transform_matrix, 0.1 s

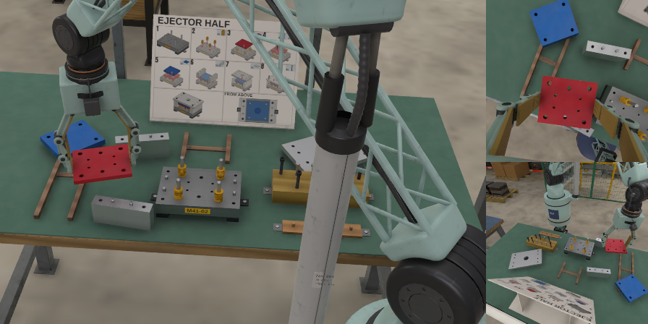R 532 651 124, 0 -3 -100, 26 -97 3, 131. Base. Camera -619 326 1069, 78 -1 -63, 3 -100 5
matrix: 0.966 0.260 0.000 0.532 0.260 -0.965 -0.031 0.651 -0.008 0.030 -1.000 0.124; gripper: 0.131
base: 0.000 0.000 0.000

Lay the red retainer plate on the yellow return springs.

matrix: 0.980 0.200 -0.006 0.536 0.200 -0.979 -0.039 0.594 -0.014 0.037 -0.999 0.129; gripper: 0.120
